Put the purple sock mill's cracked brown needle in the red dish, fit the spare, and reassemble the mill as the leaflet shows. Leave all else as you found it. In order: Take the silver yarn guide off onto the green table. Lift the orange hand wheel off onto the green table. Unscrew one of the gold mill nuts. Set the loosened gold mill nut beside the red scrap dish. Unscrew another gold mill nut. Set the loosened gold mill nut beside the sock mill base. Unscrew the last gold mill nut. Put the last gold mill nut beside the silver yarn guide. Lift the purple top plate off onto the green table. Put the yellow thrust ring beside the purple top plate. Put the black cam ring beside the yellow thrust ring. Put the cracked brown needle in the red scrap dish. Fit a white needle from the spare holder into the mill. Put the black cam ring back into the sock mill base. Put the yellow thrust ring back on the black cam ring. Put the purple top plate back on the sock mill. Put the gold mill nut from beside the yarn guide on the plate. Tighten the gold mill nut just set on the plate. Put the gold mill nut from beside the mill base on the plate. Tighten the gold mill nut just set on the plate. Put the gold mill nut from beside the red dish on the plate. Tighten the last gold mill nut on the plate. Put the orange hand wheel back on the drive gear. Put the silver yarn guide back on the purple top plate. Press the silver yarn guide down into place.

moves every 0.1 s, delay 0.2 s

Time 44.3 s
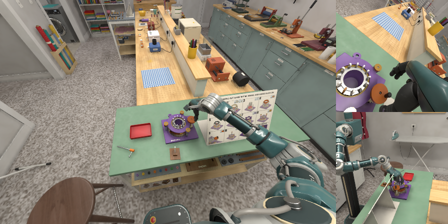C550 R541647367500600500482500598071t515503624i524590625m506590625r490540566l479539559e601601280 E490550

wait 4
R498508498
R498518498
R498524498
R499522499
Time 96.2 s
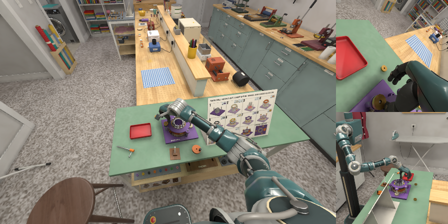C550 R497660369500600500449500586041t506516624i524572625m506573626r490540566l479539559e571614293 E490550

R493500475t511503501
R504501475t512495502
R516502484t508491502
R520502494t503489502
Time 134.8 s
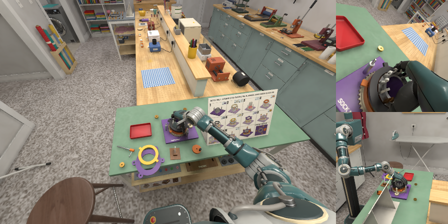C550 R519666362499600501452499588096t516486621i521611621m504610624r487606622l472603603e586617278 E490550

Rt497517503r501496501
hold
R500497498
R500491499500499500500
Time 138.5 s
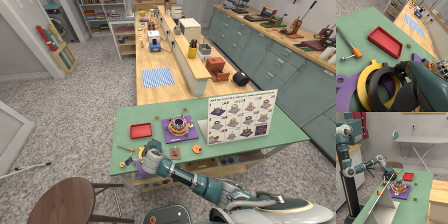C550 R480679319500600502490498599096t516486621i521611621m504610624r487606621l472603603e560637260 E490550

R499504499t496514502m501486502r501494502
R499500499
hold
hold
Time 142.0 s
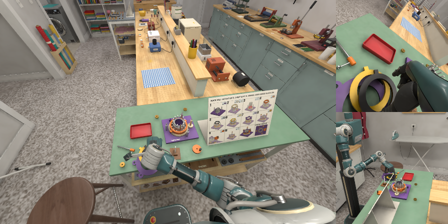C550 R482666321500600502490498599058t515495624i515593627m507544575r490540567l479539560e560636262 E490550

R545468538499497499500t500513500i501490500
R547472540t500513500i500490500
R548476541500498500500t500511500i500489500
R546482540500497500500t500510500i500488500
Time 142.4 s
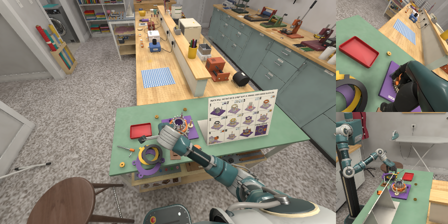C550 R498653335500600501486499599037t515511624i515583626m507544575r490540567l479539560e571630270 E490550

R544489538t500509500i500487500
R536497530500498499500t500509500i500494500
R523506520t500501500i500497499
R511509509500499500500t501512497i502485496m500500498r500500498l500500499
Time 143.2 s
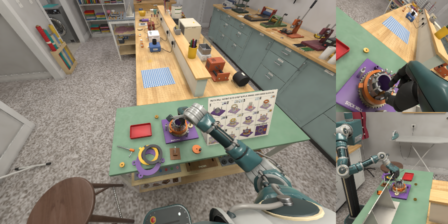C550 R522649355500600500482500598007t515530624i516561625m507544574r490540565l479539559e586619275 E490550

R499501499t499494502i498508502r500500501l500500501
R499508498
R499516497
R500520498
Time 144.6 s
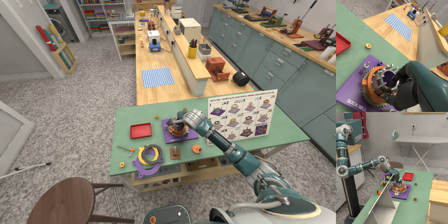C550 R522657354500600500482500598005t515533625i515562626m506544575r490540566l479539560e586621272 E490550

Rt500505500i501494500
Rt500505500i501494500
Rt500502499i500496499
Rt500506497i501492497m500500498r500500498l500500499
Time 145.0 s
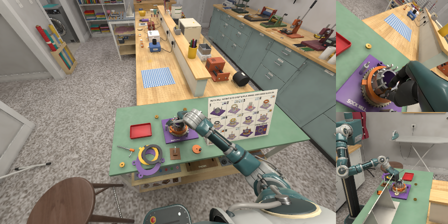C550 R522657354500600500482500598000t515537625i516557626m506544575r490540566l479539560e586621272 E490550

Rt501507497i502491497m501500497r500500497l501500497
Rt501509497
R499496499m500500497r500500497l501500497
R499491498m500500497r500500497l500500497e504495505
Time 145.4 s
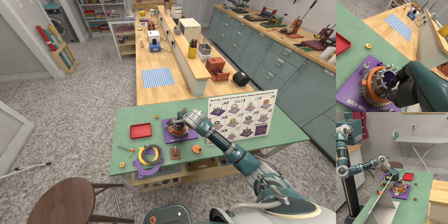C550 R522657354500600500482500598000t515537624i517555626m506544572r490540564l479539558e586621272 E490550

R499485499500499500500i500492497m500500497r500500497
R499483499
R499481499m500500497r500501498l500501498
R499479498
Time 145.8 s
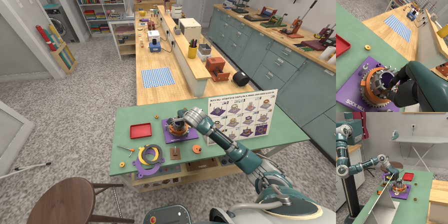C550 R522653355500600500481500598000t515537624i516555626m506544569r490540561l479539555e587619274 E490550

R499477499
R499477499m500500497r499501498l500501499
R499476499
R499476498
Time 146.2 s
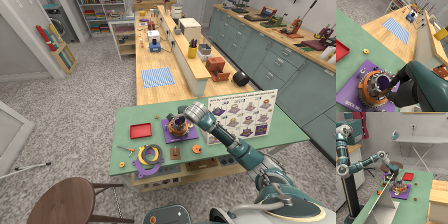C550 R522645354500600500481500598000t515537624i516555626m506544566r490541559l479540553e587618276 E490550

R499474499
R499473499
R499478499
R499488498
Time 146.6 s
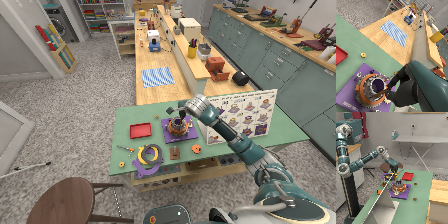C550 R522635354500600500481500598000t515537624i516555626m507544564r490541558l478541552e587615280 E490550

hold
hold
hold
R492494500499500503500
R482490501498501508500
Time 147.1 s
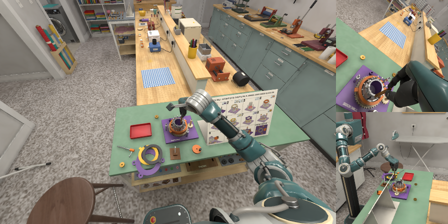C550 R522631354500600500481500598000t515537624i516555626m507544564r490541557l478541552e587614282 E490550

R463495503498501513500
R447505505497501517500
R436515506497501518500
R433521506497501518500
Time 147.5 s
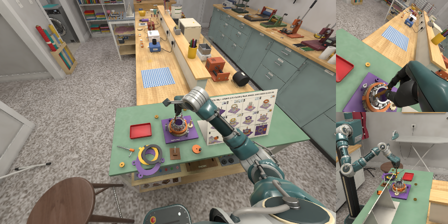C550 R508630356484599497482500598000t515537624i516555626m507544564r490541557l478541552e578618285 E490550

R433527505497501518500t502508498r500501500
R435531505497501518500
R438536505498501517500
R443539504498501516500
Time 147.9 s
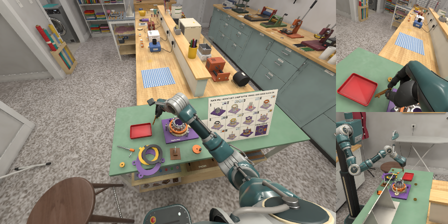C550 R484638358463593493483501599000t515537624i516555626m507544564r490542558l478541552e565624285 E490550

R458536503499501513500
R474530501500500508500e489503496
R490518500500500504500e500499500
R498507500e503499502
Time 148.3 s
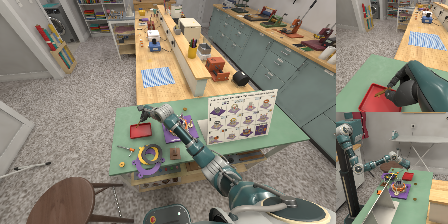C550 R464652360445583490484501599000t516537624i516555626m507544564r490542558l478541552e551630281 E490550

Re501500500
R499500498
hold
hold
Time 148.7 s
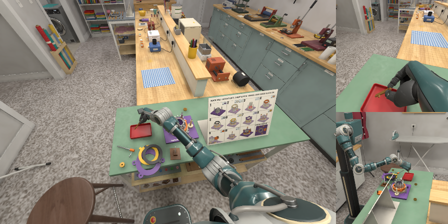C550 R462655361444582490483500599000t516537624i516555626m507544564r490542558l478541552e550630281 E490550

R498509498
R497517497
R498523497501501499500e502501499
R501521498
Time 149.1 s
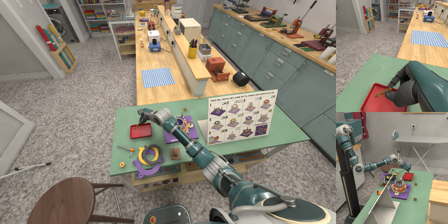C550 R462658360444582490483500599000t516537624i516555626m507544564r490542558l478541552e550630281 E490550

R507520500501500496500
R511517500501500494500
R512515502502500491500
R511517501502500490500
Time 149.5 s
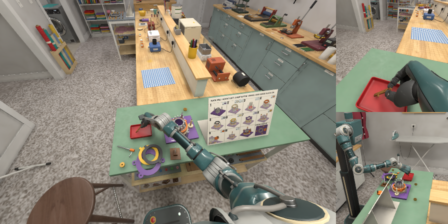C550 R464667360447585492484500599000t516537624i516555626m507544564r490542558l478541552e552630280 E490550

R508518501502500490500
R506519500501500490500
R504518499501500491500e498497506
R503517499501500492500e499496506
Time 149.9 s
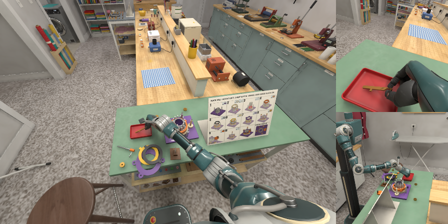C550 R469674361459591493484500599000t516537625i516555626m507544564r490542558l478541552e551630280 E490550

R502512499501500495500e499498504
hold
hold
hold
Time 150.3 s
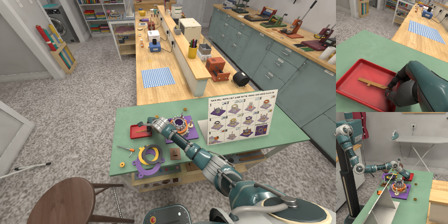C550 R470680361466594494484500599000t516537625i516555626m507544564r490542558l478541552e551629281 E490550

R499499499t500504499i500496499
R499498499t499500500i500499500
Rt500499500i500501500
R499496499t500498500i500501500
R499489499t501498500i500502500
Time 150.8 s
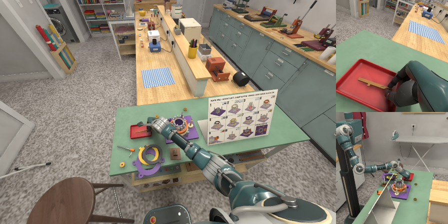C550 R470679361466594494484500599000t516536625i516556626m507544564r490542558l478541552e551629281 E490550

R499480499t501497500i500503500
R500472499501497499500t500493500i499508500m500499503r500499502l500499502
R501468498501492498500t499495500m500499505r500498504l501498503
R504470495501478497500m500500504r500497504l501498506
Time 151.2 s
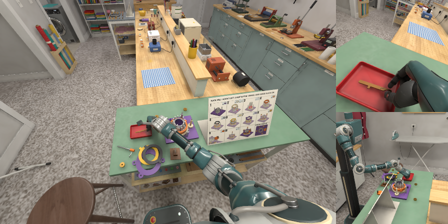C550 R470675361466594494484500599002t516534625i516558626m507544564r490542558l478541552e551629282 E490550

R508475490501465496500m500500502r500498503
R515479486502457495500m500500502r500500502l500500503
R518482482503454495500i500500499m500500502r500500502
R520483479503453496500m500500502r500500502l500500501
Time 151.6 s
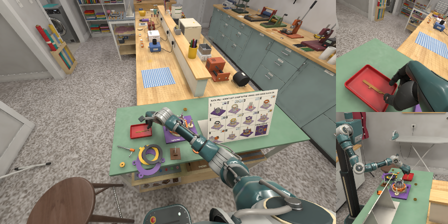C550 R472664359472595488458500591010t515529625i515565626m507544569r490539562l479539558e559623289 E490550

R521484478503454497500m500500502r500500502
R522486476504454498500m500500502
R523487475505453498500m500500502r500501501
R524488474505453499500m499500502r500501501
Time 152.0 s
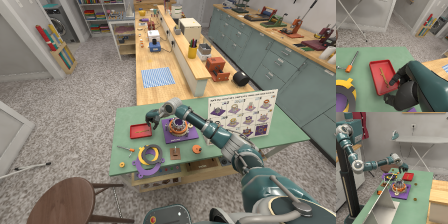C550 R480657351489597479412500548010t515528625i515565625m507543571r490539565l479539559e569612297 E490550

R525489475504453500500m499500502
R525491474504453500500
R525491474504453501500
R526493473504454502500
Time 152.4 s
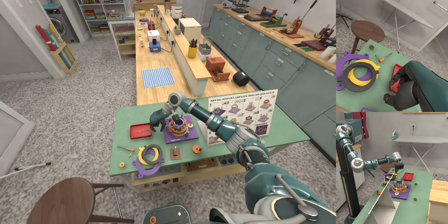C550 R490652342502599484401500486010t515528625i515565625m506543573r490540566l479539559e572607300 E490550

R526494473503454502500
R526496474503453503500
R525497475502453503500
R524501476502454504500e508481509
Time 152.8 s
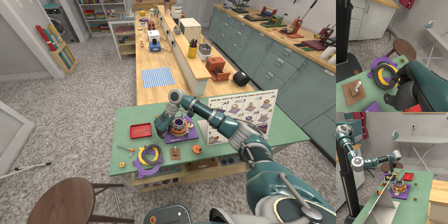C550 R502648331506600495435500424010t515528625i515565625m506543574r490540566l479539559e574603303 E490550

R522504478501456504500e510474512
R517508484500465503500e507477511
R511511489499477502500e502487507
R504509494499489501500e500494503
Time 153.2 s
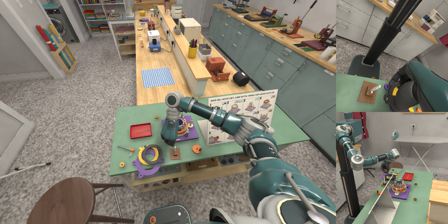C550 R512649323501600501491501400010t515528625i515565625m506543574r490540566l479539559e578595306 E490550

R501504497500496500500
hold
hold
hold
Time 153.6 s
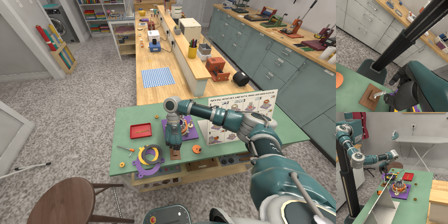C550 R514652321500600500506500400010t515528625i515565625m506543574r490540566l479539559e578593307 E490550

R498508499499501498500
R496517499499501496500
R496520498
R498516499
R500510499
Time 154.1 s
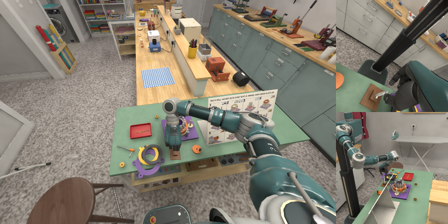C550 R513655321502600499505499400010t515528625i515565625m506543574r490540566l479539559e575595307 E490550

hold
hold
hold
Rt500507499i500496500
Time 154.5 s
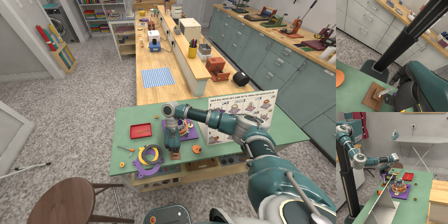C550 R513660321503600499505499400010t515528625i515565625m506543574r490540566l479539559e574597307 E490550

hold
hold
Rt500504500i500496500
Ri500496500
Rt500503500i500496500
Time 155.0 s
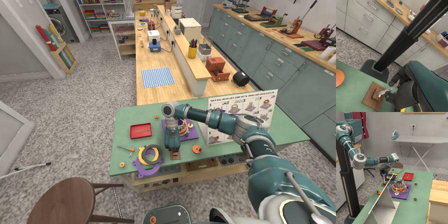C550 R513660321503600499505499400003t515535624i516562625m506543574r490540566l479539559e574597307 E490550

Rt500504500i501496500
Rt500504500i500497500
Rt500503499i500497499
Rt501506497i501493497m500500497r500500497l500501498
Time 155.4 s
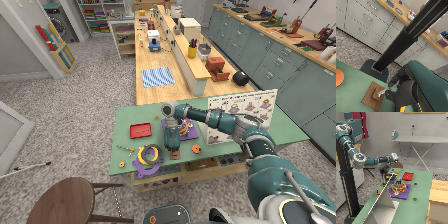C550 R513660321503600499505499400000t515537624i516558626m506543574r490540566l479539559e574597307 E490550

R499497498t501507497i502492497l501500497
R499492498t501509497i502492497m501500497r500500497l501501497
R499487499i501492498m501500497r500500497l501501498
R499484499m500500497r500500497l501501498
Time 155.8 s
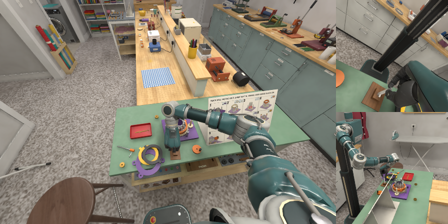C550 R513660321503600499505499400000t515538624i516557625m506544572r490540564l479539558e574597307 E490550

R499481499m500500497r500500497l500500498
R499478499e503488505
R499481499t501508498m500500497r500501497l500500498e503486506
R500489498
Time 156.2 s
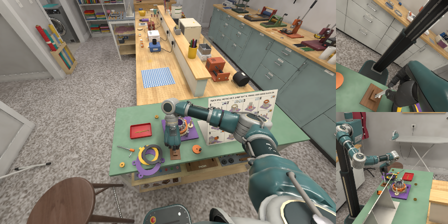C550 R513652321503600499505499400000t515538624i516557626m506544568r490540560l479540554e576593308 E490550

hold
Rm500500497r500501498l500501498
R499500499
R499499499500502500500
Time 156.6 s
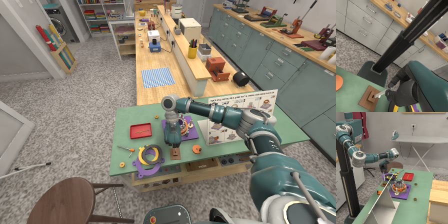C550 R513649321503600499505499400000t515538624i516557626m506544566r490541558l479540553e577591309 E490550

R499493501499511500500m500501499r499501499l500501499
R500487503499522500500
R502481507500535500500
R504479511500544500500
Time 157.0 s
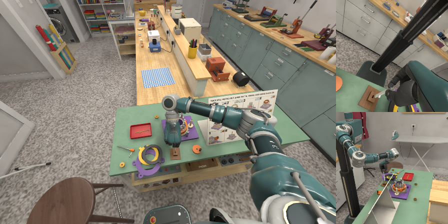C550 R513648321503600499500499400000t515538624i516557626m507544563r490542556l478541551e578591308 E490550

R504479515500549501500e535490482
R504480517500550502500e536488479
R504482519500551502500e535488477
R505483519500551501500
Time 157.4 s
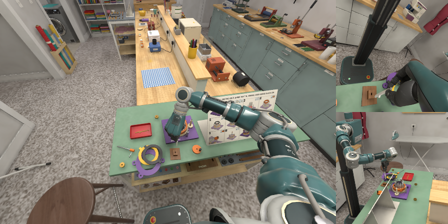C550 R514639326502600497439498421000t515538624i516557626m507545563r490542556l478542551e592587301 E490550

R505485519500550501500
R505485519501550501500
R505487520501550501500
R504488520502550501500
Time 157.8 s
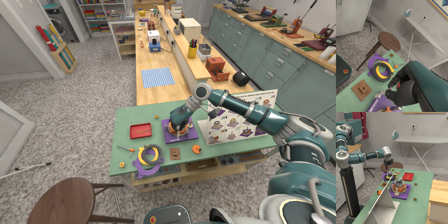C550 R516634334499600496404498471000t515538624i516557626m507545563r490542556l478542551e601584293 E490550

R504490519502549501500
R503492518502548501500e508500489
R503494518502548501500e501509494
R503496518502548501500
